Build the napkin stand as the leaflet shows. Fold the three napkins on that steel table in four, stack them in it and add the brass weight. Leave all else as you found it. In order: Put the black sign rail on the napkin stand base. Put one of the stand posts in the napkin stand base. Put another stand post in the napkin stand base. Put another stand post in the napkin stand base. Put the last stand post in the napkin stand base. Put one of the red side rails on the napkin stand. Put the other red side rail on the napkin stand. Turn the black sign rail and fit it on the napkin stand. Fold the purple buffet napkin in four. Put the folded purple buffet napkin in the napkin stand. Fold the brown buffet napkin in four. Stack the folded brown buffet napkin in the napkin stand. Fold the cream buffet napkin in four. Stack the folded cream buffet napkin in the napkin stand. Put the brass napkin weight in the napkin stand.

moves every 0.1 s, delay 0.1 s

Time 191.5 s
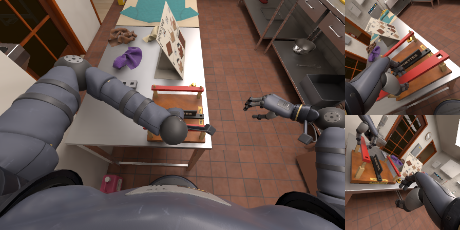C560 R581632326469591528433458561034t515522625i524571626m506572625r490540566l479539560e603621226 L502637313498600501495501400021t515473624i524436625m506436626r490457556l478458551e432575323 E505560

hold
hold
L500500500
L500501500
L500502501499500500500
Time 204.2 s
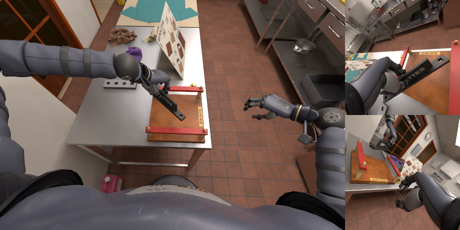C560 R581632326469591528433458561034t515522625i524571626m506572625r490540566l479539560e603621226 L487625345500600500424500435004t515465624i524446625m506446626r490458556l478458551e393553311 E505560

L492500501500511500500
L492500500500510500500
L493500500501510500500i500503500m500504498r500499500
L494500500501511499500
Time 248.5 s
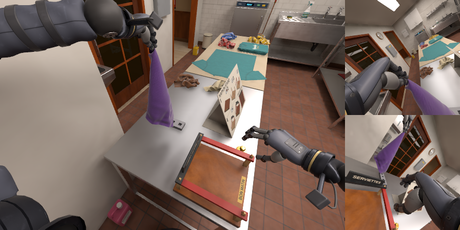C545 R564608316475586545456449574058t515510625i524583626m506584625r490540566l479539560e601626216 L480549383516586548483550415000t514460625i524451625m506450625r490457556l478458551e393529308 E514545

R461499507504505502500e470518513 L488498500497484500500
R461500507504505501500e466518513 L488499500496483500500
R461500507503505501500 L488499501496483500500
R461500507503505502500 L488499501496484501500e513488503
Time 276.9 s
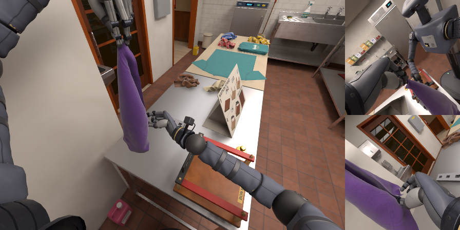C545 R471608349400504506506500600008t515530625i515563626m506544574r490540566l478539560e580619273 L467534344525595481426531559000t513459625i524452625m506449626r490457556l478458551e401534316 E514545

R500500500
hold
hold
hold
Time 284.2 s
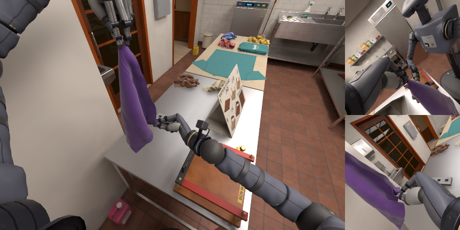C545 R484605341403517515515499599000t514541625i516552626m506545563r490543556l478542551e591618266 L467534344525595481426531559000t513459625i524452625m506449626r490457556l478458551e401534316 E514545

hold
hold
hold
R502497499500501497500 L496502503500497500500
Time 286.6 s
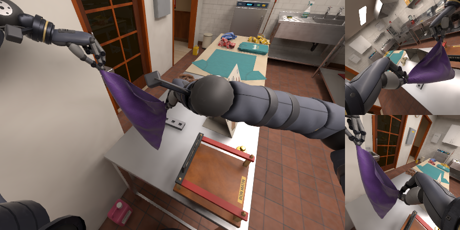C545 R495579338461589524508477597000t514541625i517552626m506545563r490543556l478542551e590563296 L436561368528595513414531459000t514459625i525451625m506450626r490457556l478458551e371552288 E514545

R499483500501502486500 L491520507500484500500
R500486500500502489500 L493516506500487500500
R500490500500502492500e489480502 L495511505501491500500
L498506502501495500500
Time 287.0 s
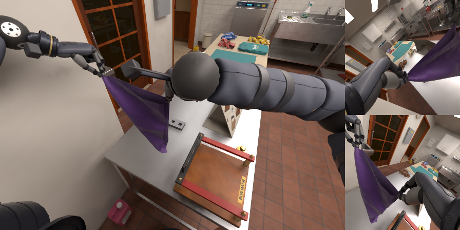C545 R495572338482595526507475597000t514541625i517552626m506545563r490543556l478542551e583551299 L432570372524595520427531439000t515459625i525450626m506450626r490457556l478458551e368555282 E514545

R501498500501500498500 L500502500
hold
R500500500500500500500
hold
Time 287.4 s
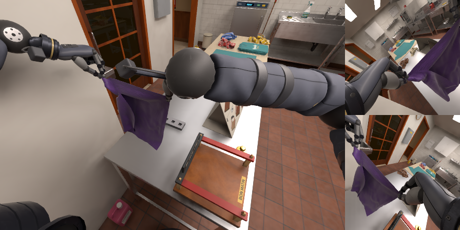C545 R495571338485595527506474596000t514541625i517552626m506545563r490543556l478542551e581548299 L431571372523595521429531437000t515459625i525450626m506450626r490457556l478458551e368556281 E514545

hold
hold
hold
hold
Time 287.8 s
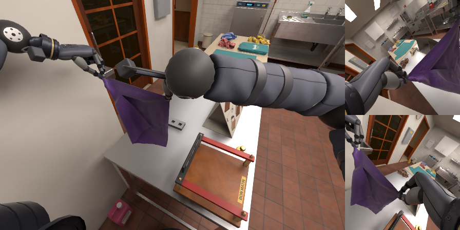C545 R495571338485595526506474596000t514541625i517552626m506545563r490543556l478542551e581548299 L431571372523595521429531437000t515459625i525450626m506450626r490457556l478458551e368556281 E514545

hold
hold
hold
hold
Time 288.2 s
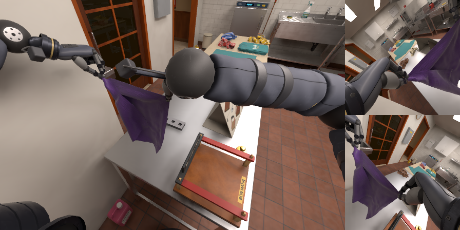C545 R495571338485595526506474596000t514541625i517552626m506545563r490543556l478542551e581548299 L431571372523595521429531437000t515459625i525450626m506450626r490457556l478458551e368556281 E514545

hold
hold
hold
hold
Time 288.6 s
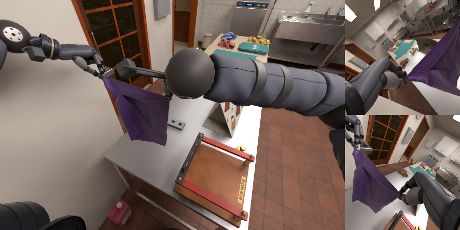C545 R495571338485595526506474596000t514541625i517552626m506545563r490543556l478542551e581548299 L431571372523595521429531437000t515459625i525450626m506450626r490457556l478458551e368556281 E514545

hold
hold
hold
hold
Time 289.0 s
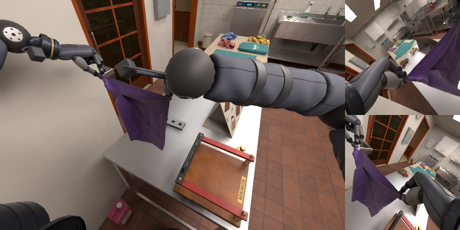C545 R495571338485595526507474596000t514541625i517552626m506545563r490543556l478542551e581548299 L431571372523595521429531437000t515459625i525450626m506450626r490457556l478458551e368556281 E514545

hold
hold
hold
hold
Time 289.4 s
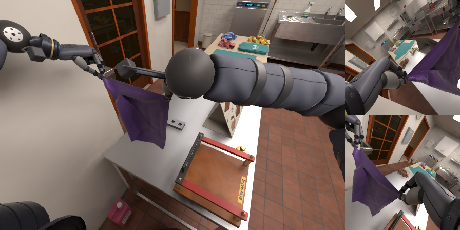C545 R495571338485595526507474596000t514541625i517552626m506545563r490543556l478542551e581548299 L431571372523595521429531437000t515459625i525450626m506450626r490457556l478458551e368556281 E514545

hold
hold
hold
hold
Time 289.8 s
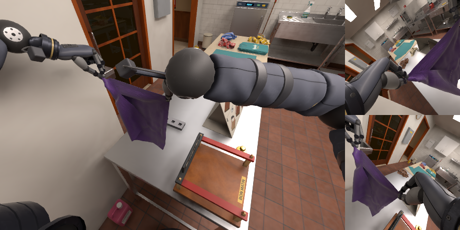C545 R495571338485595526507474596000t514541625i517552626m506545563r490543556l478542551e581548299 L431571372523595521429531437000t515459625i525450626m506450626r490457556l478458551e368556281 E514545

hold
hold
hold
hold
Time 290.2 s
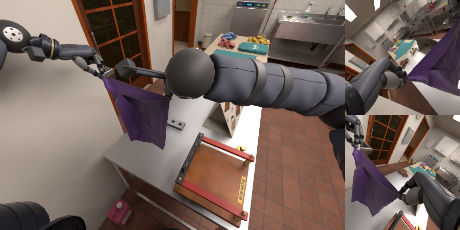C545 R495571338485595526506474596000t514541625i517552626m506545563r490543556l478542551e581548299 L431571372523595521429531437000t515459625i525450626m506450626r490457556l478458551e368556281 E514545

hold
hold
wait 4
R501500499t502511496i502489496
R502500499t502509497i502491497
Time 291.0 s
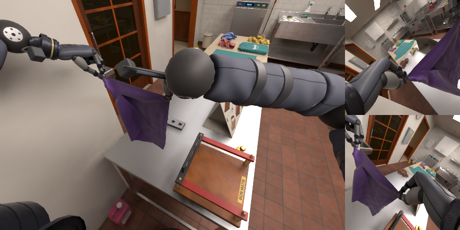C545 R495571338485595526506474596000t514541625i517552626m506545563r490543556l478542551e581548299 L431571372523595521429531437000t515459625i525450626m506450626r490457556l478458551e368556281 E514545

R502500499t501508498i501492498m500500501r500500501l500500501
R503500499t501507498i501493498m500500502
R503500498t501506498m500500503r500499502l501499502
R503499498i501494498m500499503r500499502l501499502
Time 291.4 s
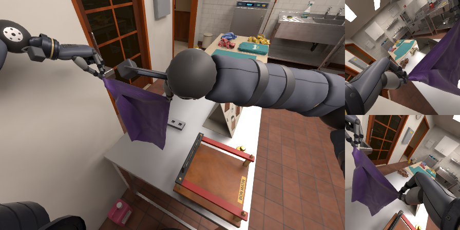C545 R496571338485595526507474596000t514540625i517551626m506545563r490543557l478542552e581548299 L431571372523595521429531437000t515459625i525450626m506450626r490457556l478458551e368556281 E514545

R502499498m500499503r500499503l501499502
R502500498i500495498l500499502
R503500498m500500502r500500502
R503500499t501508498m500500502l500500501
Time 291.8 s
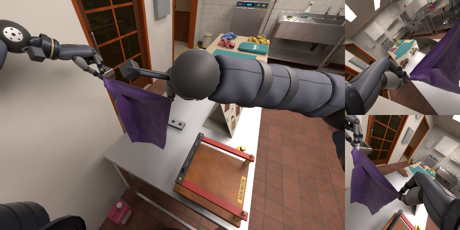C545 R497571337485595526506474596000t514538625i517550625m506544567r490541560l479540554e582548299 L431571372523595521429531437000t515459625i525450626m506450626r490457556l478458551e368556281 E514545

R502500499r500500501l501500501
R502500499
Rm500500501r500500501
Rl500500501
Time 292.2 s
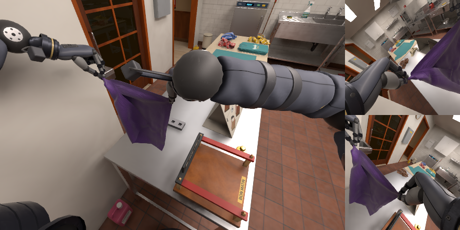C545 R498571336485595526507474596000t514538625i517550625m506544569r490541561l479540555e583549298 L431571372523595521429531437000t515459625i525450626m506450626r490457556l478458551e368556281 E514545

hold
hold
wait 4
R501499499
R502499499
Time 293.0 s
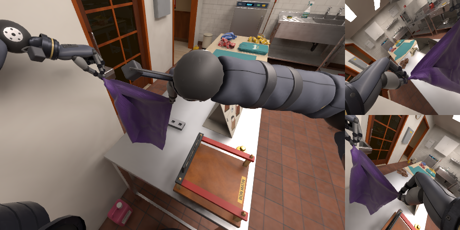C545 R498571336485595526507474596000t514538625i517550625m506544570r490541562l478540556e583549298 L431571372523595521429531437000t515459625i525450626m506450626r490457556l478458551e368556281 E514545

R503500498
R503500498
R503500498
R503500498
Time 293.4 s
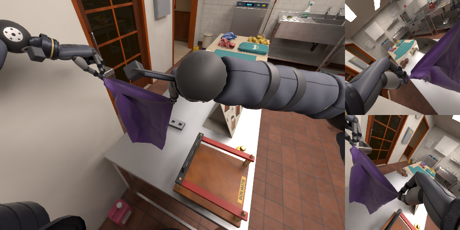C545 R499571336485595526507474596000t514538625i517550625m506544570r490541562l478540556e584549298 L431571372523595521429531437000t515459625i525450626m506450626r490457556l478458551e368556281 E514545

hold
R503500499
R503500499
R503500499
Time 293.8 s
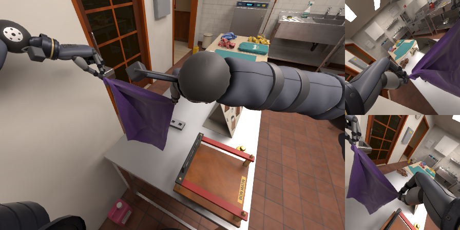C545 R500571335485595526507474596000t514538625i517550625m506544570r490541562l478540556e585549298 L431571372523595521429531437000t515459625i525450626m506450626r490457556l478458551e368556281 E514545

R502500499
hold
Rt501508498
hold
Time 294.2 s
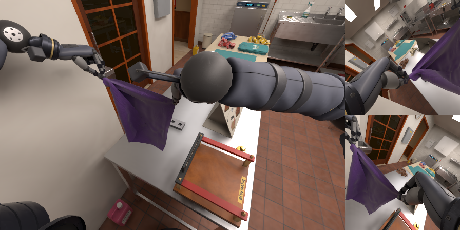C545 R501571335485595526507474596000t514538625i517550625m506544570r490541562l478540556e586549297 L431571372523595521429531437000t515459625i525450626m506450626r490457556l478458551e368556281 E514545

hold
hold
Ri501495499
hold
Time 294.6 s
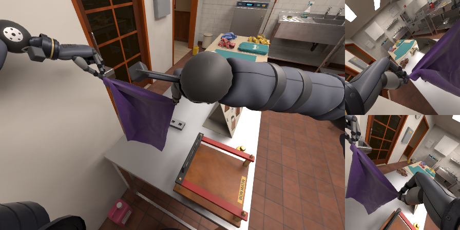C545 R501571335485595526507474596000t514538625i517550625m506544570r490541562l478540556e586549297 L431571372523595521429531437000t515459625i525450626m506450626r490457556l478458551e368556281 E514545

hold
hold
hold
hold
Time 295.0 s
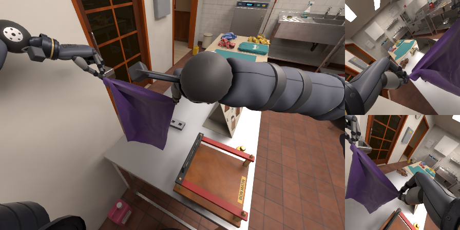C545 R501571335485595526507474596000t514540625i517552626m506544570r490541562l478540556e586549297 L431571372523595521429531437000t515459625i525450626m506450626r490457556l478458551e368556281 E514545

hold
hold
hold
hold
hold
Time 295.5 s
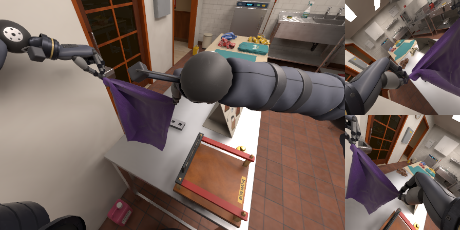C545 R501571335485595526507474596000t514540625i517552626m506544570r490541562l478540556e586549297 L431571372523595521429531437000t515459625i525450626m506450626r490457556l478458551e368556281 E514545

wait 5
R501500501500499500500t501509498i501492498 L500500498499503501500t501487495
R502500502t502513496i502488495m500500499r500500499l501500499 L500500497499507503500i497507497
R503499504500499500500t502516495i502485494m500500497r500500497l501501498 L501499495499512504500
R503499506500498500500 L501499493498515505500
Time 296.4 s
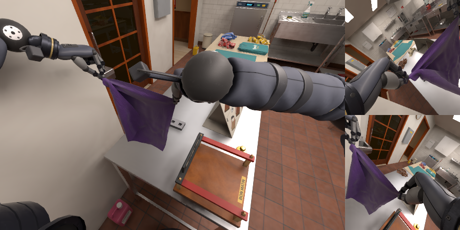C545 R501571335485595526506474596000t514540625i517551626m506544570r490541562l478540556e587549297 L431571371523595519426530439000t515459625i525450626m506450626r490457556l478458551e368555282 E514545

R503500507500498501500t502517495m500500497r500500497l500500498 L501499492497516505500
R504500507500498501500m500500497r500501497l500500498 L501499492498516505500
R504500507500498500500m500500497 L501500492498516505500e506491510
R503500506500498500500i503485494m500501498l500501498 L501500492498516506500e507492513
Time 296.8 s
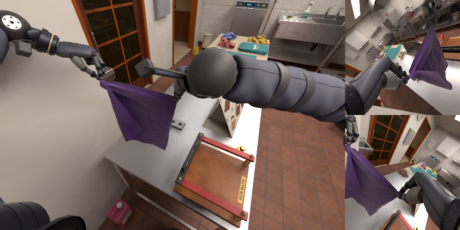C545 R502571338483595526503474597000t514542625i516552626m506544566r490542558l479540553e589550296 L431571368519598511411522459000t514458625i524450625m506450626r490457556l478458551e370554287 E514545

R503500506500498500500m500501498r499501499 L501499492498516506500e508493514
R503500507500498500500 L501501492497516506500e508493513
R503500507500498500500l500501499 L501500493497515505500
R503500506500498501500 L502499493498516505500
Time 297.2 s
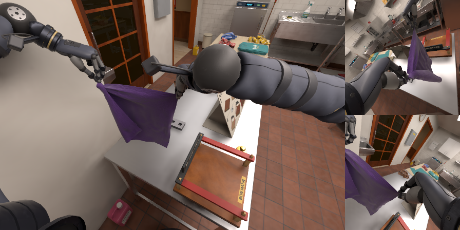C545 R503571341483595525500475597000t514542625i519551626m506545563r490543556l478541551e590551296 L431571364512599504403513481000t514458625i524450625m506449626r490457556l478458551e373550292 E514545

R503500506501498500500 L502499491499516505500
R503499507501498500500r500500499 L502500491499516505500
R503500507500498500500 L501500491500516505500
R503500507500498500500 L501500491501516504500
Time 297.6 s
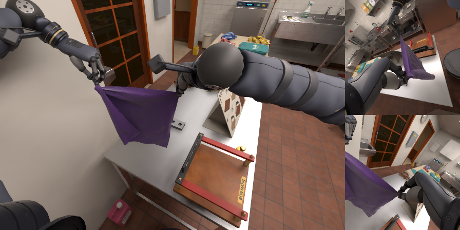C545 R505571344482595525497474596000t514542625i520551626m506545563r489543556l478542551e592552295 L432571360505600500400505505000t513458624i524450625m506449626r490457556l478458551e377548297 E514545

R503500507500498500500 L501500490501516503500
R504499507500498500500 L501500490501517503500
R503499507500498500500 L502500490501517504500
R503500507 L502500490501516504500
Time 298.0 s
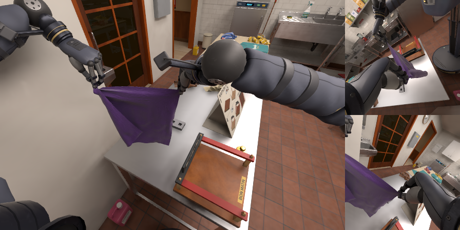C545 R506571347481595524494474596000t514542625i520551626m506545563r490543556l478542551e593553294 L432571356500600501404500529000t513458624i524450625m506448626r490457556l478458551e379547299 E514545

R503500508500498501500 L502500491501516503500e505494505
R503500507 L501499491501517503500
R504500507500498500500 L501499490501517503500
R504499507500498500500 L501500490501516503500
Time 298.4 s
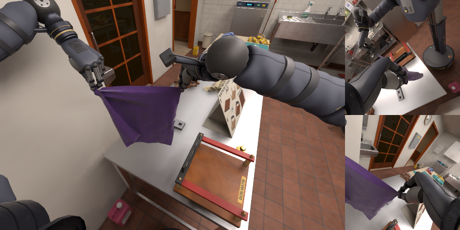C545 R507571351480595524492474596000t514542625i520551626m506545563r490543556l478542551e594554294 L432571352496600504415494552000t513458624i524450625m506448626r490457556l478458551e381545302 E514545

R503500506500498500500e503497498 L501500492501513503500
R502500504e501497499 L501500494501509502500
L500500497500505501500
hold
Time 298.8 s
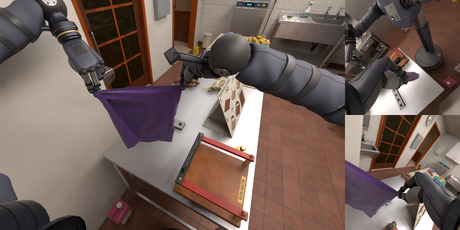C545 R508571353479595523489474596000t514542625i520551626m506545563r490543556l478542551e595554293 L433571349493600507427490568000t513458624i524450625m506448626r490457556l478458551e382545303 E514545

hold
hold
hold
hold
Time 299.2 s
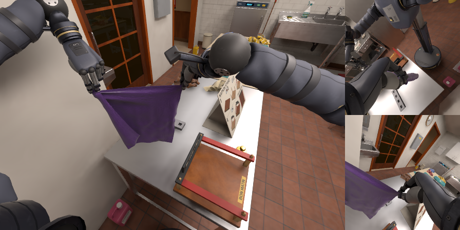C545 R508571353479595523489474596000t514542625i520551626m506545563r490543556l478542551e595554293 L433571349493600507428490569000t513458624i524450625m506448626r490457556l478458551e382545303 E514545

hold
hold
hold
hold
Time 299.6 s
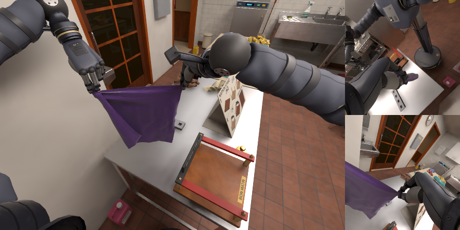C545 R508571353479595523489474596000t514542625i520551626m506545563r490543556l478542551e595554293 L433571349493600506428490569000t513458624i524450625m506448626r490457556l478458551e382545303 E514545

hold
hold
hold
hold
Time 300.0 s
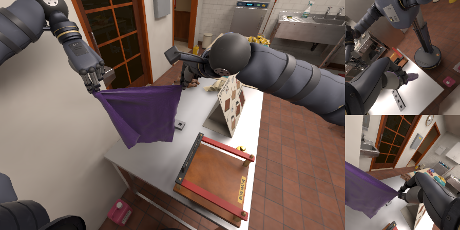C545 R508571353479595523489474596000t514542625i520551626m506545563r490543556l478542551e595554293 L433571349493600506428490569000t513458624i524450625m506448626r490457556l478458551e382545303 E514545

hold
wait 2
R497501493500499500500 L498501498501499501500
R492503485499499499500 L495503495501498501500
R487505476497498499500 L491505493501498501500
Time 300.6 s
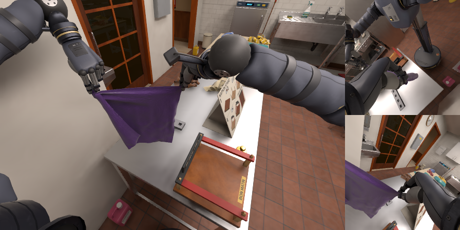C545 R507572351479595523489475596000t514542625i520551626m506545563r490543556l478542551e595554293 L432571348492599507427489568000t513458624i524450625m506448626r490457556l478458551e382545303 E514545

R483506469496497499500 L488506491500497501500
R482507466496497499500 L487507491500497501500
R482507466496498499500e490495505 L488507491501497500500
R483507467496498499500 L489507491501497500500
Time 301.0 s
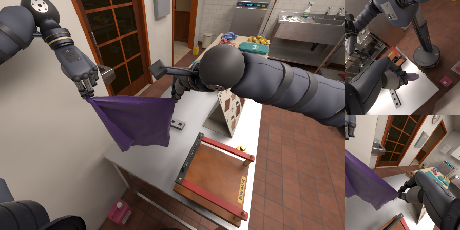C545 R500574338480596517485480597000t514542625i520551626m506545563r490543556l478542551e592554295 L427574345490599507425488565000t513458624i524450625m506448626r490457556l478458551e378547298 E514545

R483507467496497499500 L488507491501496501500
R483508467496497499500 L488507491500496501500
R482507467496497499500 L488507491500497501500
R482507467496497499500 L488507491501497501500
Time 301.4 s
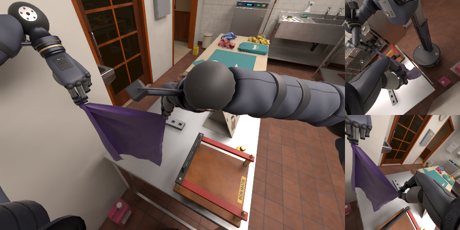C545 R492578324481597511481485597000t514542625i520551626m506545563r490543556l478542551e587553298 L422578341489599508421487560000t513458624i524450625m506448626r490457556l478458551e374550292 E514545

R482507467496497499500e482496507 L488507491501497501500
R482507467496497499500e478494506 L489508492501497501500
R483509467496498499500 L490510493500497501500
R486516472496499499500 L491516493500496501500
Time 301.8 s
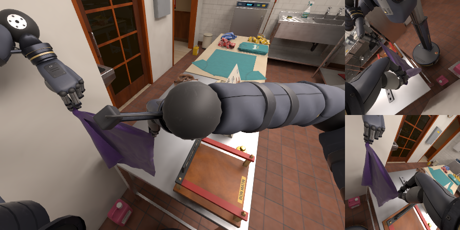C545 R484581309482598505477491597000t514542625i520551626m506545563r490543556l478542551e578551301 L417581338487599509419485557000t513458624i524450625m506448626r490457556l478458551e370553287 E514545

R490524479497499499500 L491523494501496501500
R494532488498500500500 L494530497501496501500
R498536494499502500500 L498536499500496501500
R500538497 L500538501500496501500
